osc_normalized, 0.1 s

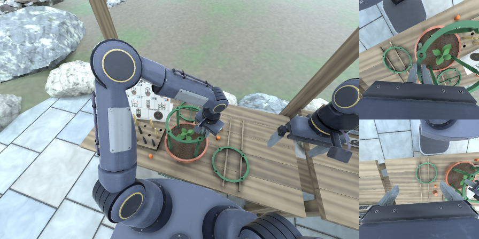R 321 -260 483, 0 0 -100, 0 100 0, 110. L 396 -1 322, 0 0 -100, 49 87 1, 11. Base. Camera 42 19 900, 56 16 -81, 28 -96 0

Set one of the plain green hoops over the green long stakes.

[0.000, 0.000, 0.000, 0.000, 0.000, 0.000, -1.00, -0.001, 0.003, 0.000, 0.000, 0.000, 0.000, 1.00, 0.000, 0.000, 0.000]
